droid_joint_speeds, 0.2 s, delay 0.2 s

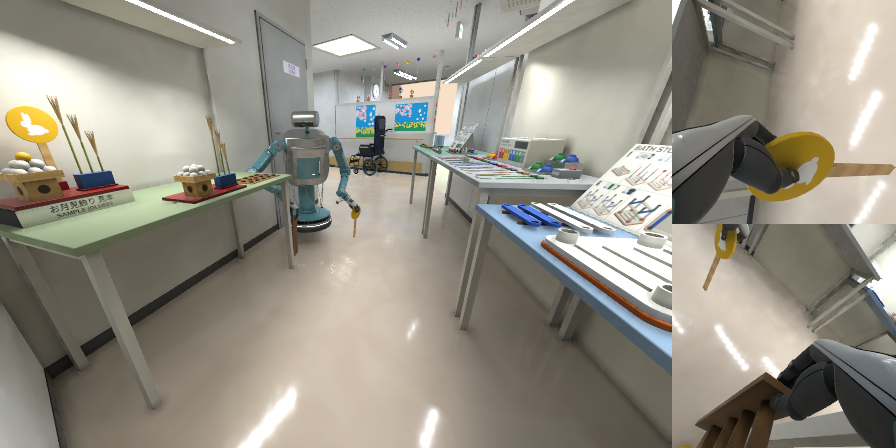R joints 33 50 -59 107 23 -30 10, 439 -180 378, 4 -2 -100, 64 77 1, 6, tips 12 33 124, 20 53 126, 5 56 126. L joints -2 27 -24 101 -38 -73 68, 338 381 337, -22 43 -88, -87 -49 -2, 4, tips 15 -35 124, 21 -53 126, 5 -54 125. Torso joints 20. Base. Camera 2284 -385 1036, -89 26 -37, 29 96 -1

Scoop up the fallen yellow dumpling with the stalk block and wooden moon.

[-0.40, -0.28, 0.48, 0.10, -0.57, -0.40, 0.58, 1.00, 0.000, 0.000, 0.000, 0.000, 0.000, 0.000, 0.000, 0.000, 0.000, 0.00, 0.00, 0.00, 0.00, 0.00, 0.00, 0.00, 1.00, 0.000, 0.000, 0.000, 0.000, 0.000, 0.000, 0.000, 0.000, 0.000, 0.000, 0.000, 0.000, 0.00]
